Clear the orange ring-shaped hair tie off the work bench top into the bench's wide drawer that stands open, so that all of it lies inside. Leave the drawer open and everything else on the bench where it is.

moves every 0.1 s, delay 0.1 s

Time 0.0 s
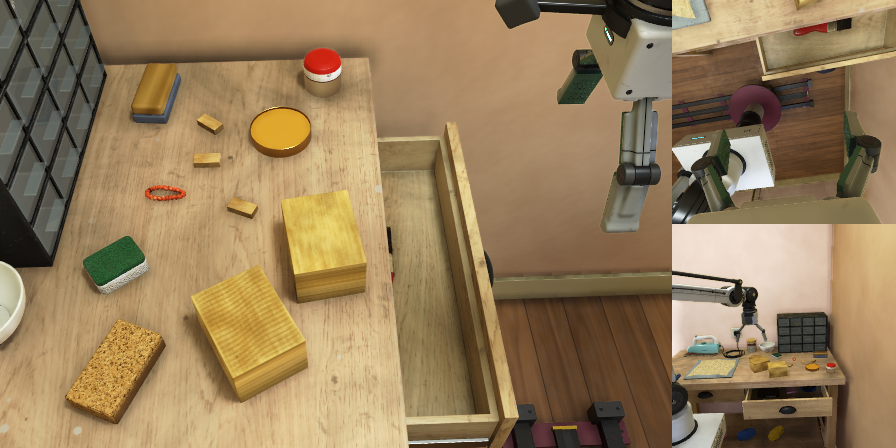C552 R558603343500600500497500600126e649521255

hold
R495503502
R487506506
R475512512
R464517518500501501500
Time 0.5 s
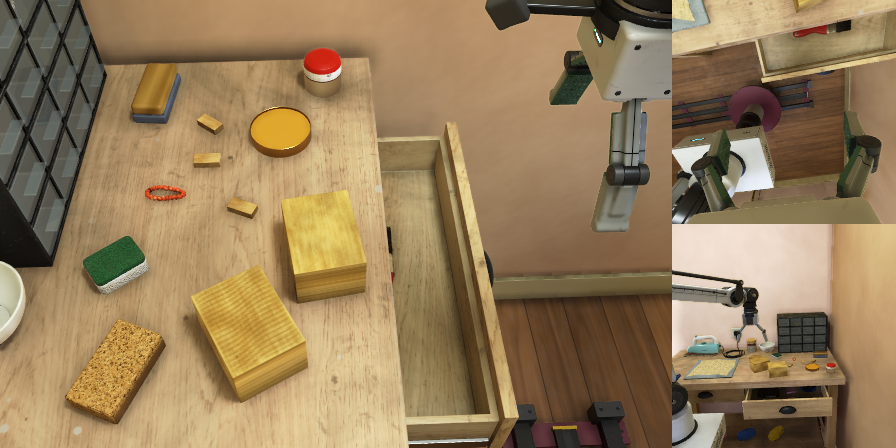C552 R555604344500600500497500600126e647521256

R455522522500501502500
R450525525
R446526527500501503500
R445527528500501503492
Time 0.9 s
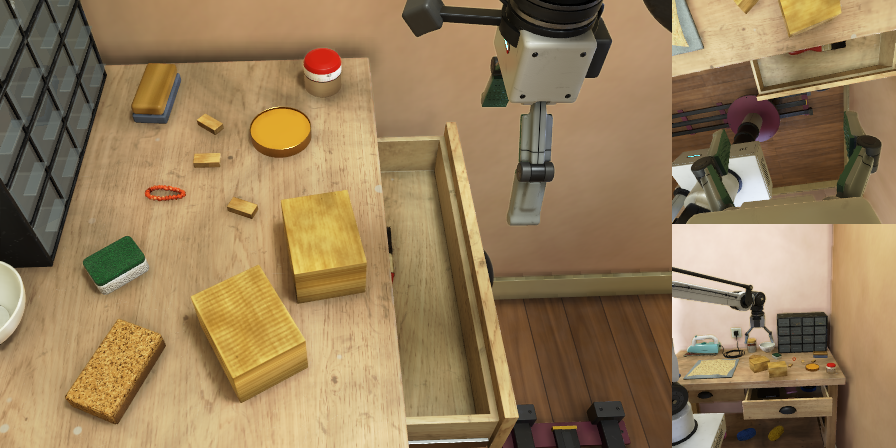C552 R540612351499600500498500600126e636521267

R445527528500502503500
R445527528501502503479
R444527527501501503500
R444527527500501503478
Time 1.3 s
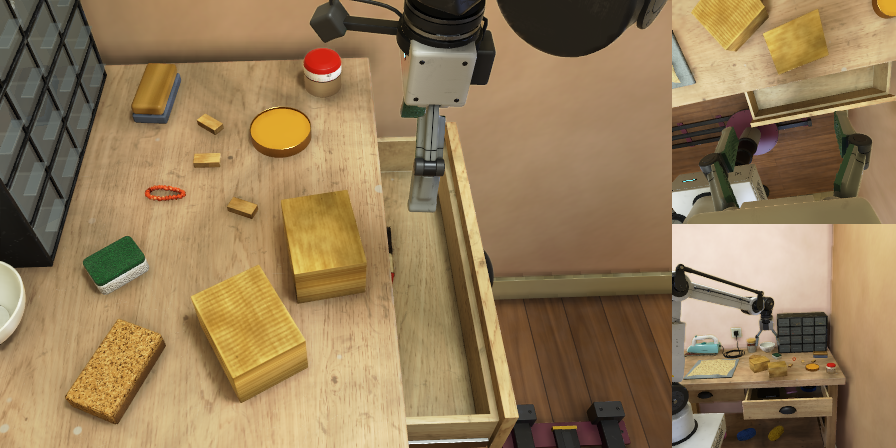C552 R521621361496600500500500600106e619523281

R444528527500501503500
R445528527500502503477
R445528527501502503500
R445528527501502503477
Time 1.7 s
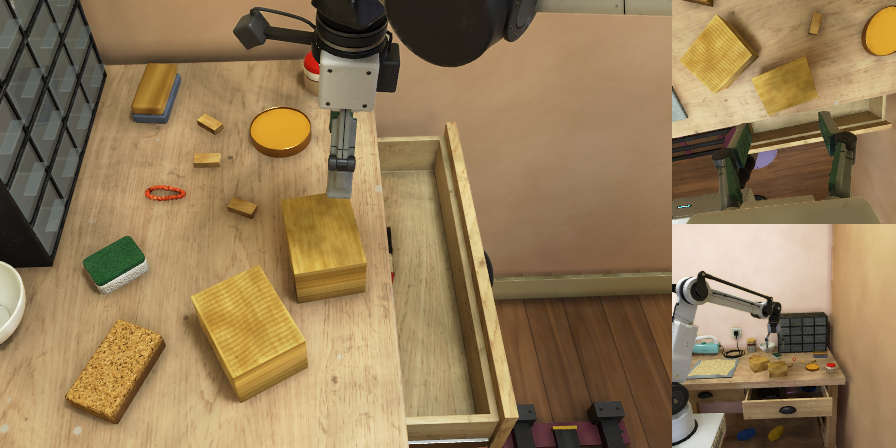C552 R501631370493600500502500600078e602530293

R445528527500501503500
R446528527500501503486
R446529527500501504500
R446530527
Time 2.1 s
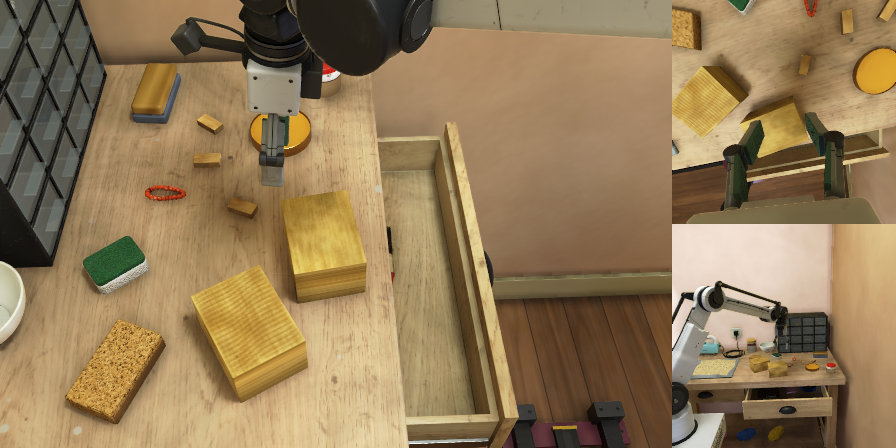C552 R482641380490600500503500600055e587541304

R446531527501502503500
R447531527501502503500
R447532526
R448533525500501503500
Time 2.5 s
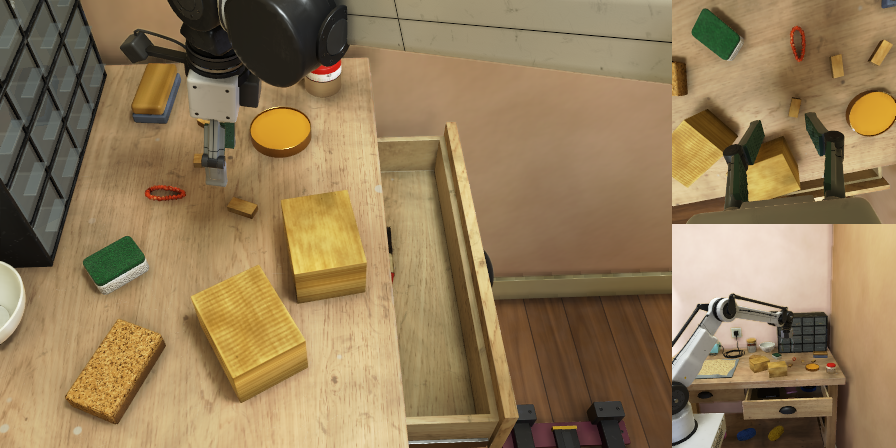C552 R464651389487599501505500600055e572557314

R450534524
R455534522
R463530518
R473525513
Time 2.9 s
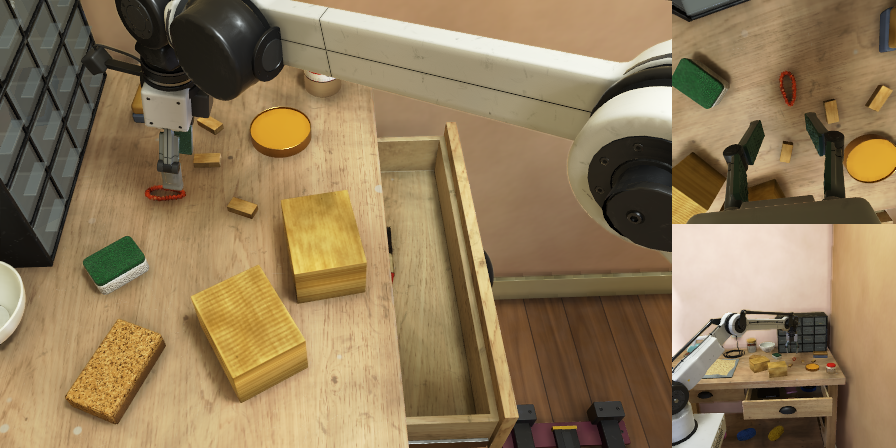C552 R447663397486599500506501600055e559578322

R484517508
R492509505
R497503502501500501500
hold
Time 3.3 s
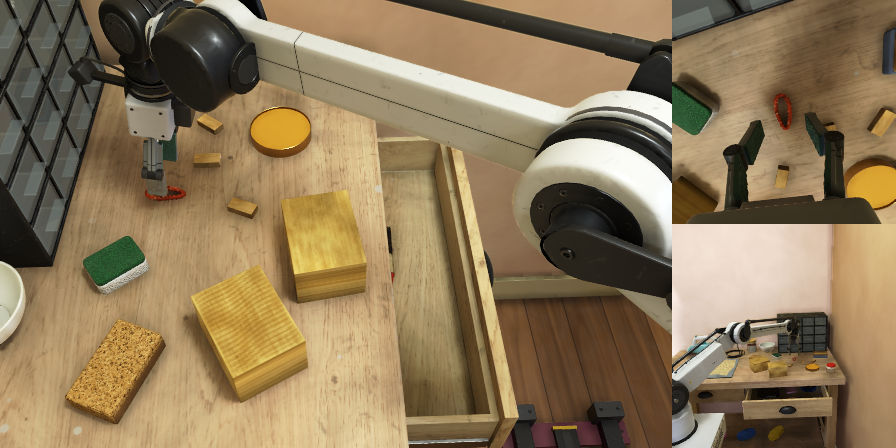C552 R441669400485599501506500600055e554592326

hold
hold
R499506500
R498513499
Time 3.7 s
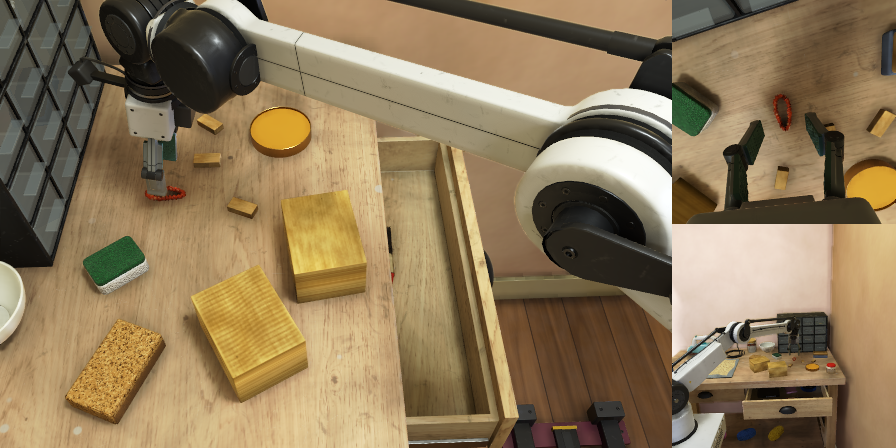C552 R441669400485599501506500600055e554592325

R497520499
R496522499
R497519500
R497515500
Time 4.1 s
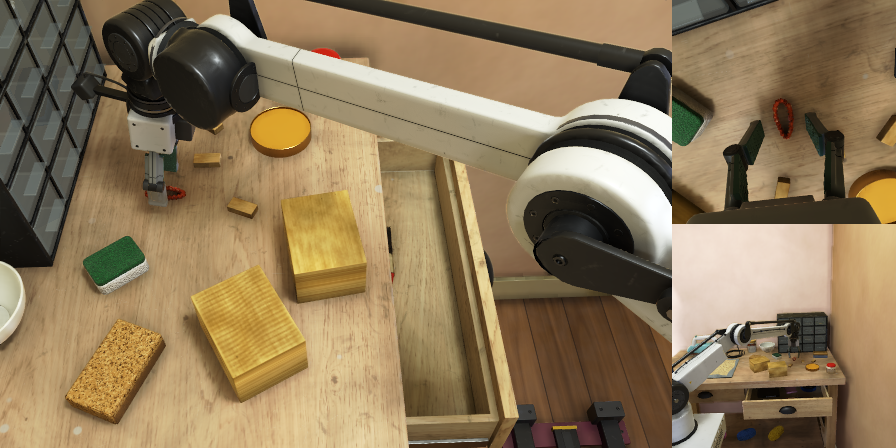C552 R440675400485599501506500600055e553594326

R499510500
R499507500
hold
hold
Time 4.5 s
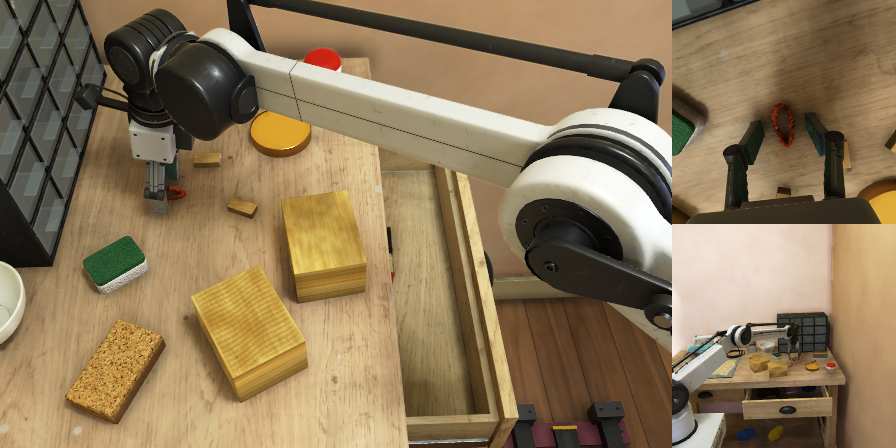C552 R439679400485599501506500600055e552597326

hold
R500500500500500500460
R500500500500500500460
R500500500500500500460
R500500500500500500460
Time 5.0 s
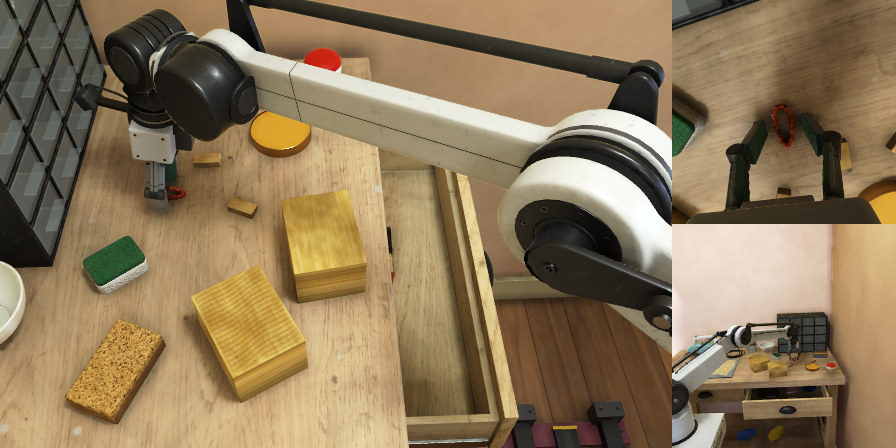C552 R439679400485599501506500600040e552597326

R500500500500500500466
R500500500
hold
hold
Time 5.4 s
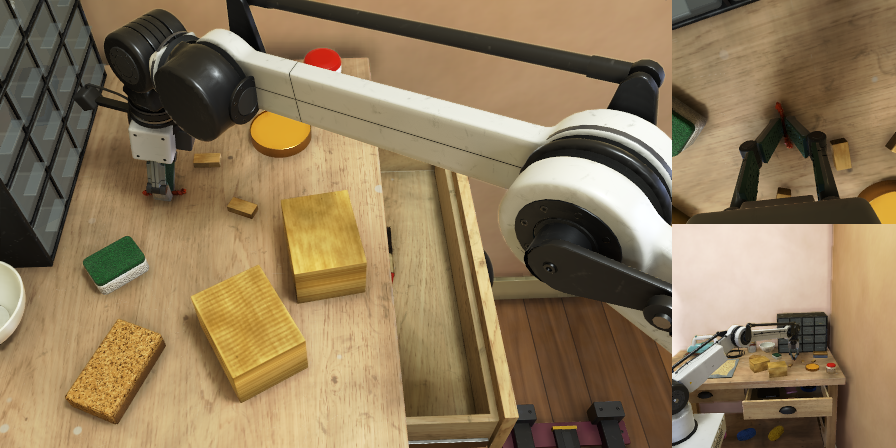C552 R439679400485599501506500600005e552597326

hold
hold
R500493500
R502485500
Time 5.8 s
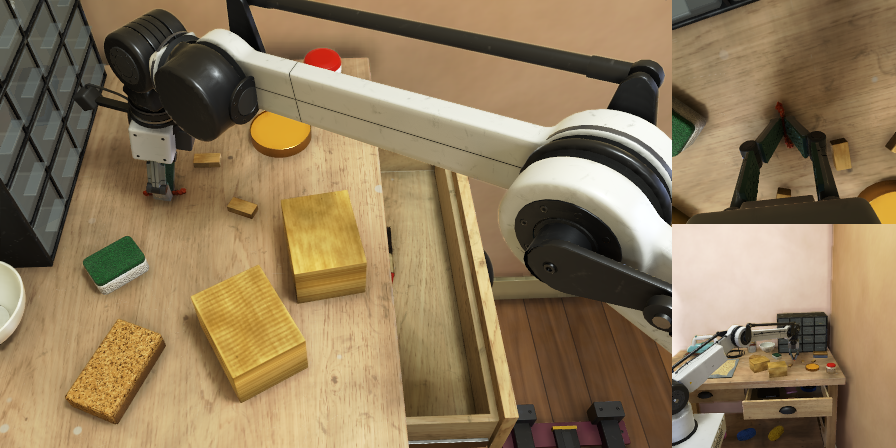C552 R439679400485599501506500600004e552597326

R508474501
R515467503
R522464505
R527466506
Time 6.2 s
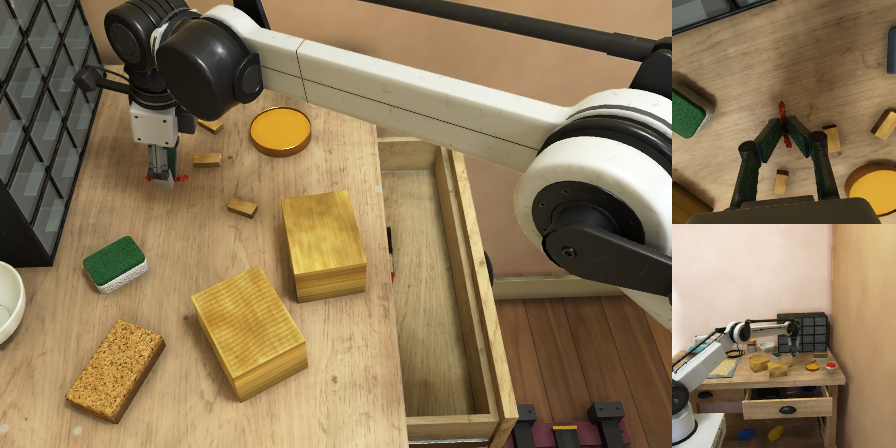C552 R443670401485599501506500600008e554592326

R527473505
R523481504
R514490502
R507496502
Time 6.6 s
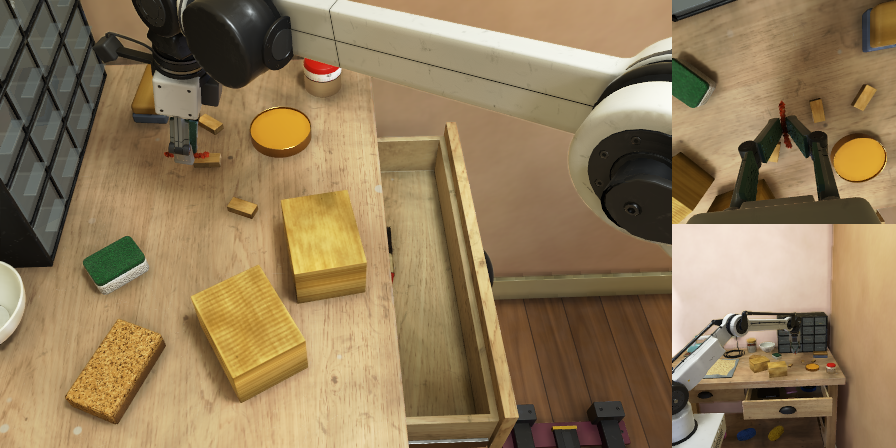C552 R451661402484599501506500600008e560579325

hold
hold
hold
hold
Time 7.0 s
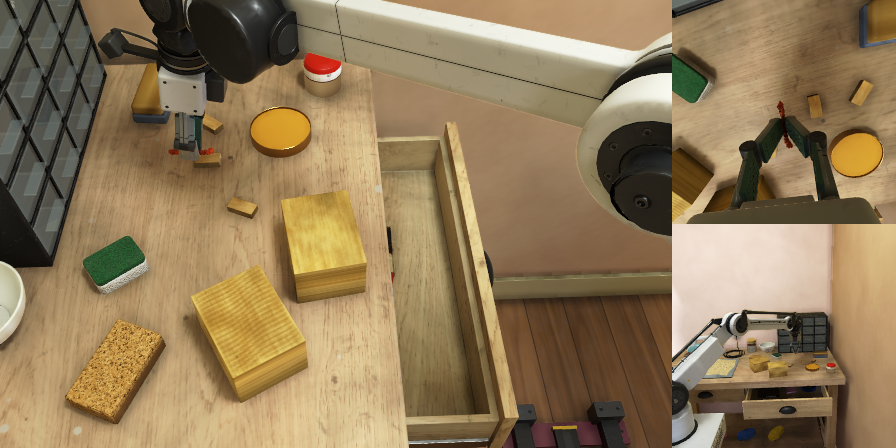C552 R452660403485599501506500600005e561578325

hold
R501499500
R508496501
R518492503
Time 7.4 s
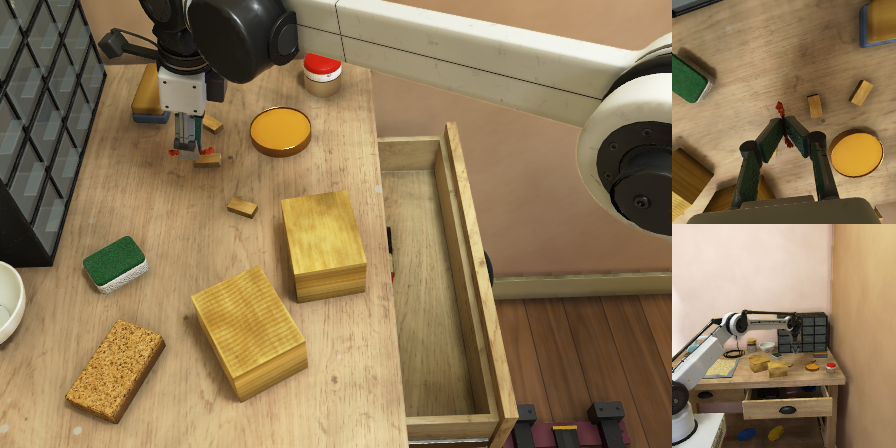C552 R452660403485599501506500600004e561578325

R532490506500500499500
R544490509499500497500
R554493511499500496500
R560496513499500496500
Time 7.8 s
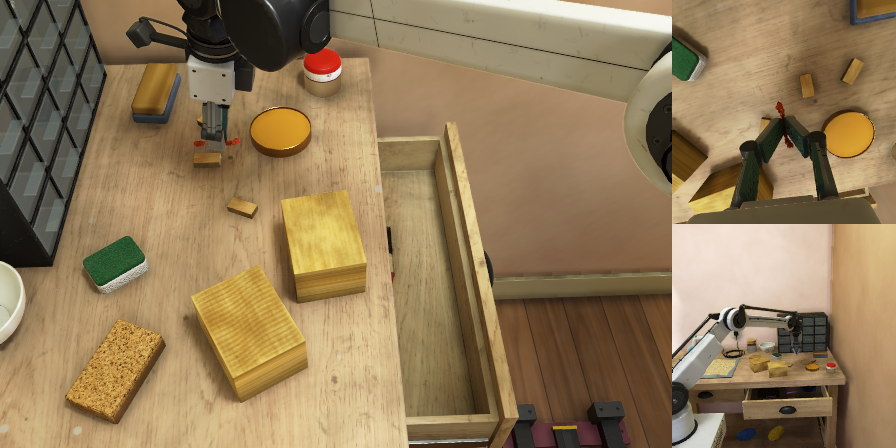C552 R464657405486599501506500600004e567570324

R563498512500500496500
R565499513500500496500
R565500513500500496500
R565500513500500496500
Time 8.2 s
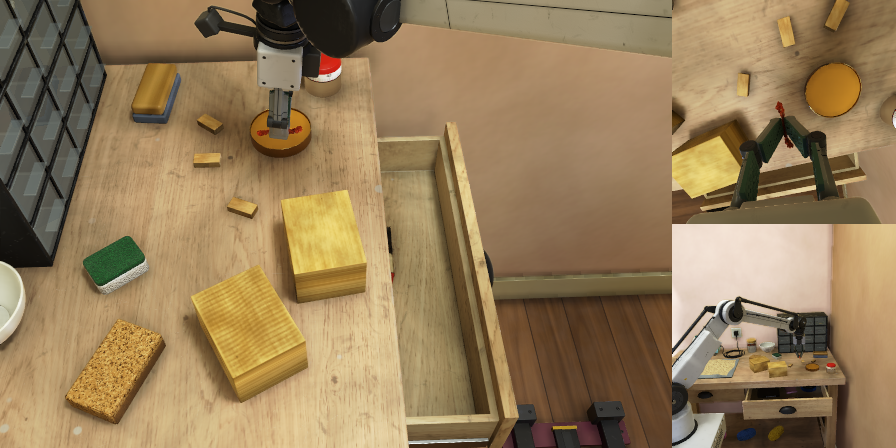C552 R486656409490599501506500600004e577559323

R565501513500500495500
R565502512499500495500
R564506512499500495500
R563512513499500496500
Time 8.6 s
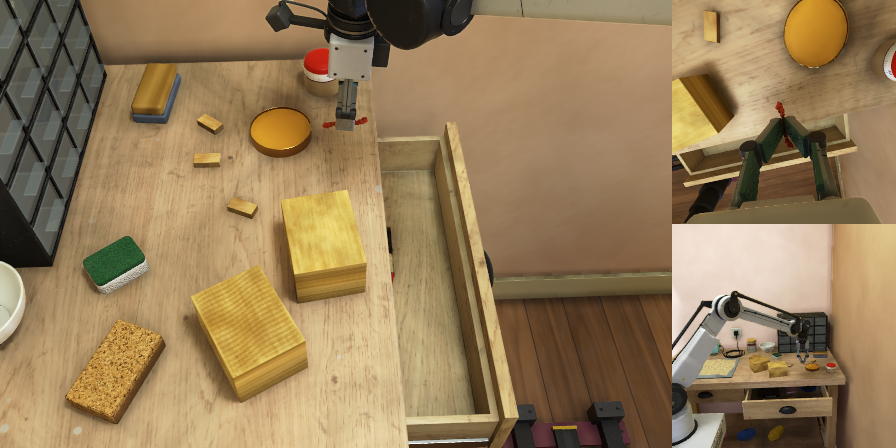C552 R508657413495600500506500600004e587552323

R559522512500500496500
R553532511500500496500
R543543508
R532552506
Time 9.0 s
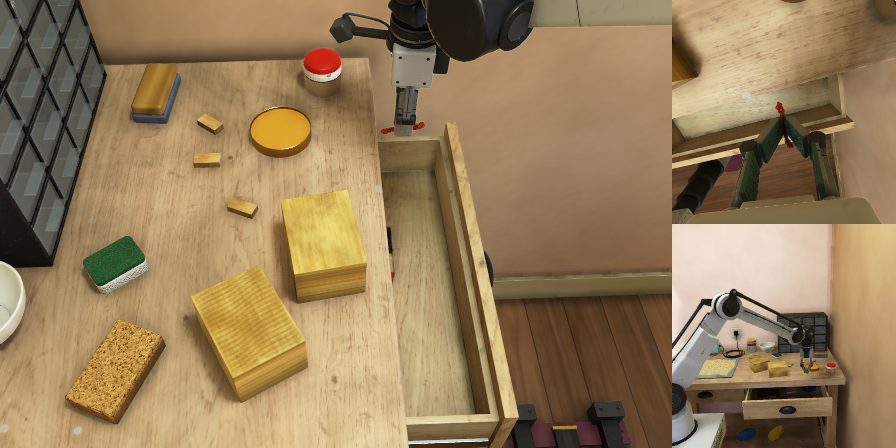C552 R528665417498600500506500600004e594549325

R519559504
R508563502
R502564500
R500565500
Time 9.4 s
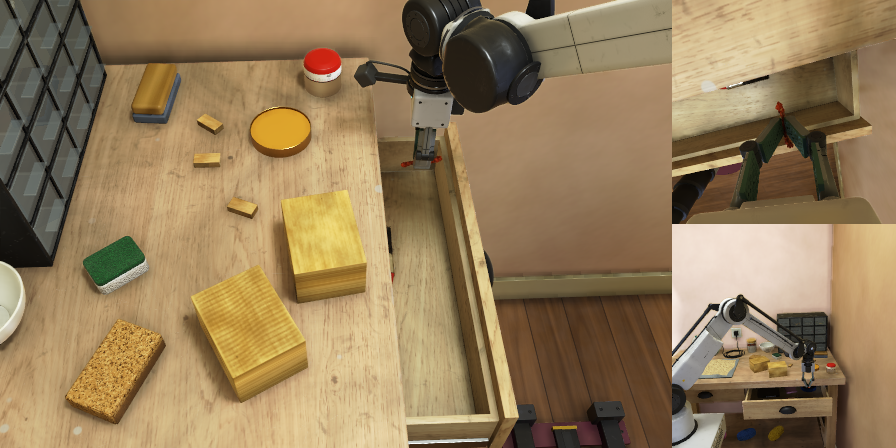C552 R535685419499600500506500600004e593555332

R500563500
R500560500
R500551500
R500541500
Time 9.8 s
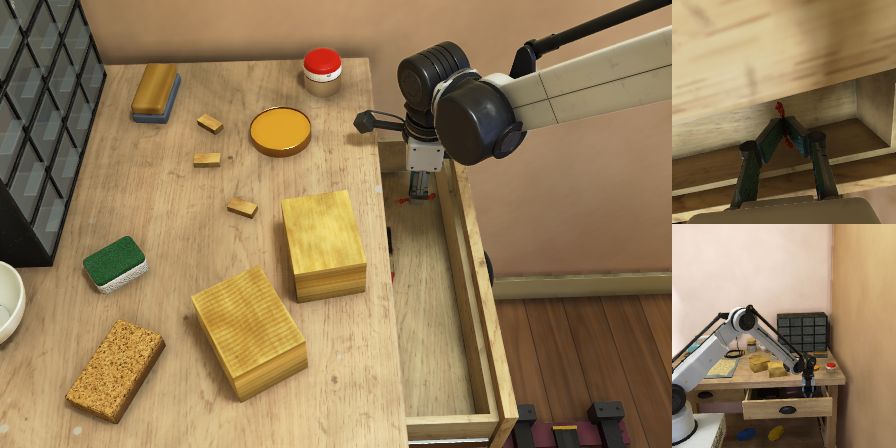C552 R535707419500600500506500600004e588567340

R500529500
R500521500
R500512499
hold
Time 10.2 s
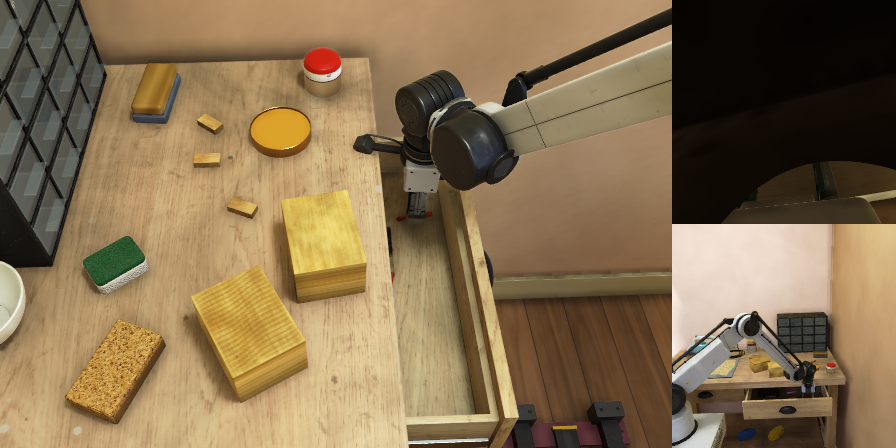C552 R535717419500600500506500600004e585574344

hold
hold
hold
R500500500500500500535
hold
